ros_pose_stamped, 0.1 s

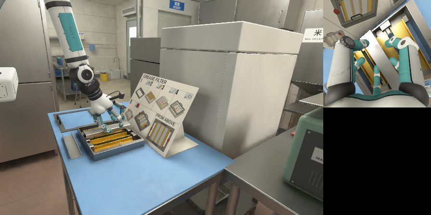R 492 -130 74, 47 0 -88, -88 0 -47, 71, tips 0 -43 147, 41 -13 146, 26 35 146, -26 35 147, -41 -13 147. Base. Camera 221 -859 408, 56 77 -32, 82 -58 4
pose: {position: {x: 0.4920, y: -0.1304, z: 0.0740}, orientation: {x: -0.688, y: 0.684, z: -0.170, w: 0.171}}
gripper: {position: 0.0708}
thumb: {thumb_x: 0.0000, thumb_y: -0.0433, thumb_z: 0.1465}
index: {index_x: 0.0406, index_y: -0.0131, index_z: 0.1464}
middle: {middle_x: 0.0259, middle_y: 0.0349, middle_z: 0.1464}
ring: {ring_x: -0.0260, ring_y: 0.0348, ring_z: 0.1467}
little: {little_x: -0.0409, little_y: -0.0127, little_z: 0.1466}
base: {forward: 0.0000, left: 0.0000, turn_left: 0.000}

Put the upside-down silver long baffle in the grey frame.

pose: {position: {x: 0.4930, y: -0.1313, z: 0.0691}, orientation: {x: -0.683, y: 0.692, z: -0.163, w: 0.164}}
gripper: {position: 0.0558}
index: {index_x: 0.0407, index_y: -0.0130, index_z: 0.1463}
middle: {middle_x: 0.0179, middle_y: 0.0329, middle_z: 0.1464}
ring: {ring_x: -0.0180, ring_y: 0.0338, ring_z: 0.1457}
little: {little_x: -0.0412, little_y: -0.0127, little_z: 0.1466}
base: {forward: -0.0002, left: -0.0002, turn_left: 0.000}
